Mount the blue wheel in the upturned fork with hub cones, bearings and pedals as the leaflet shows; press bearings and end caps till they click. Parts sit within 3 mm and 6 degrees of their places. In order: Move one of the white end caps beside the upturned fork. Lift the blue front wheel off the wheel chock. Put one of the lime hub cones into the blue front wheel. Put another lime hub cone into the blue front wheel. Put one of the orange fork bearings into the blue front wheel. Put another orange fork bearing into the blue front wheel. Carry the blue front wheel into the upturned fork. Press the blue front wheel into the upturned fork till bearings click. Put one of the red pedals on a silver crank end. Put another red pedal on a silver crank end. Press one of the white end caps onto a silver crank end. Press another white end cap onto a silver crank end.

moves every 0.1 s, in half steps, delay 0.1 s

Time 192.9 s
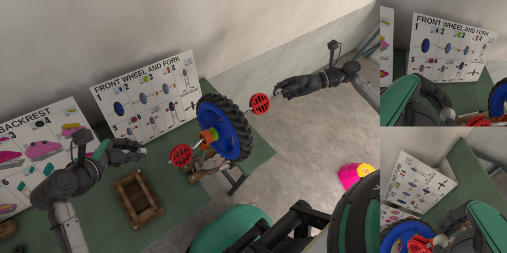C557 R581625367416500445461571559013t515532624i523559625m506561624r490543556l478542551e664613300 L470626308581553525549462422013t515468624i524439625m506441625r490457556l478458551e486603206

Rm500491497 L506544468498482469500
L508542472498482469500
L510538473496480468500
L513536477496480468500
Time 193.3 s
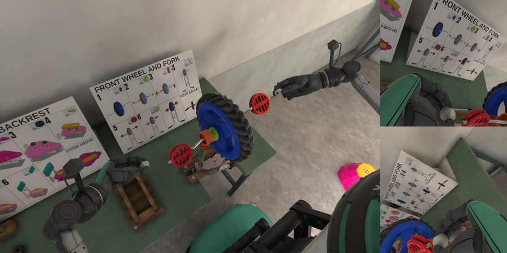C557 R581625367416500445461571559013t515533624i523559625m506561625r490543556l478542551e664613300 L471634302587534536549450429013t515468624i524439625m506441625r490457556l478458551e493607200

L515532482498482469500t503480493i498512496
L517528488498482469500
L521522493497480467500
L525518498498480469500
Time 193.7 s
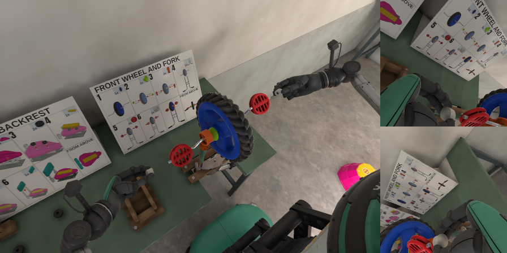C557 R581625367416500445461571559013t515533624i523559625m506561625r490543556l478542551e664613300 L475640299586514548545437437013t516468624i524440625m506441625r490457556l478458551e500611197

L522512503498486475500
L516506505499490484500
L508502504499494492500
hold
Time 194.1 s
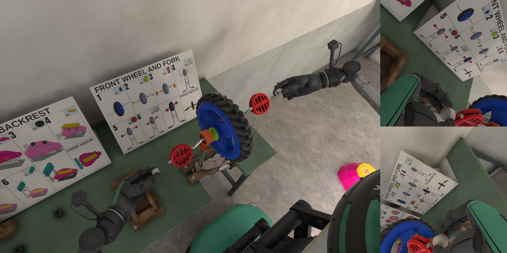C557 R581625367416500445461571559013t515533624i523559625m506561625r490543556l478542551e664613300 L479642300582500557541430442013t516468624i524440625m506441625r490457556l478458551e506613195

hold
R490502495 L507500508
R480502490 L515500518499502498500
R474502486 L520500523
